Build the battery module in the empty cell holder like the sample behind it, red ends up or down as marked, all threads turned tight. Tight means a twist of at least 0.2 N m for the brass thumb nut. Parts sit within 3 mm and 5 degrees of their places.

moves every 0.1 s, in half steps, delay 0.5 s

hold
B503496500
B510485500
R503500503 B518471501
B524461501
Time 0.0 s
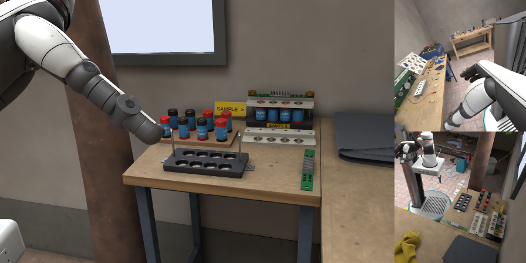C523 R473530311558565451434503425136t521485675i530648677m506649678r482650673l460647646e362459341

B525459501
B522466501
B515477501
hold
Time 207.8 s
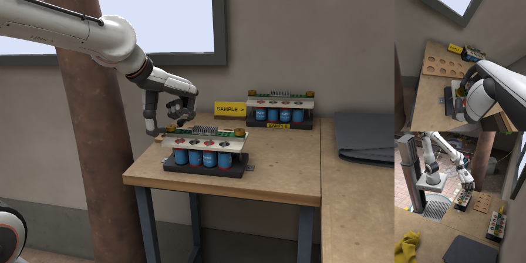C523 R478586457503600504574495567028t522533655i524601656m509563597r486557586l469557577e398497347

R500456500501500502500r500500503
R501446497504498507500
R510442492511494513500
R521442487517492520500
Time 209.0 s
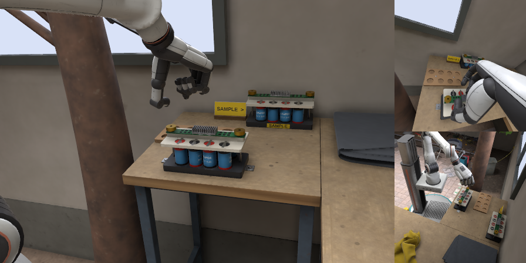C523 R485563453481596521568498573028t523532655i524601656m509561605r486557593l469556584e397496353

R541488478511494520500
R529492484507496515500
R512496492505498509500
R503500497
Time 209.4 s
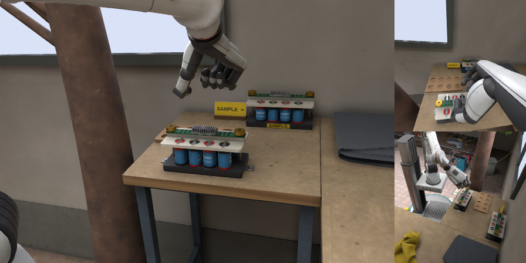C523 R498556446460586533562499578028t523532655i524601656m509562605r486557593l469556584e413495362

hold
R498500501
hold
hold
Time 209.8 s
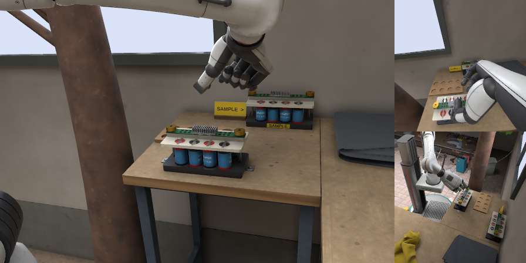C523 R505553443448577537558500581028t523532655i524601656m509562605r486557593l469556584e424497364

hold
hold
R498500501
hold
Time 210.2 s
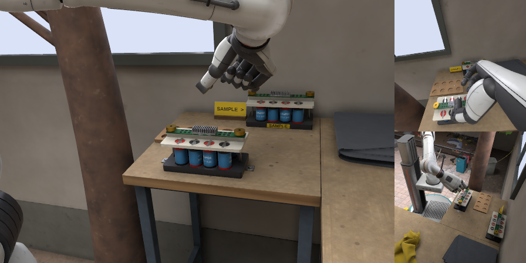C523 R506553443447576538558500581028t523532655i524601656m509562605r486557593l469556584e424497364

hold
R498498501
hold
hold
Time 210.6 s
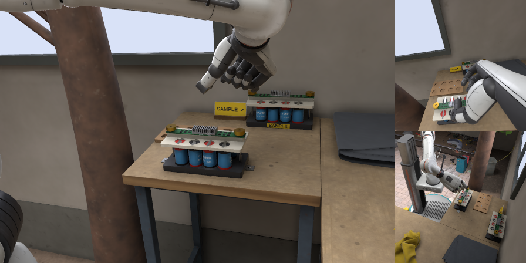C523 R506553443447576538558500581028t523532655i524601656m509562605r486557593l469556584e424497364

hold
hold
hold
hold
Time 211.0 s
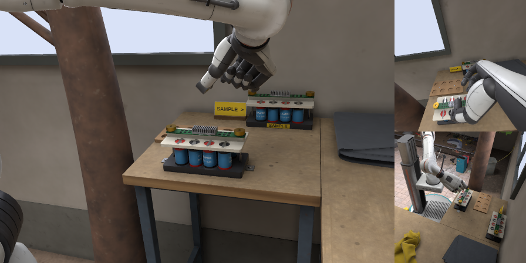C523 R506553443447576538558500581028t523532655i524601656m509562605r486557593l469556584e424497364

done
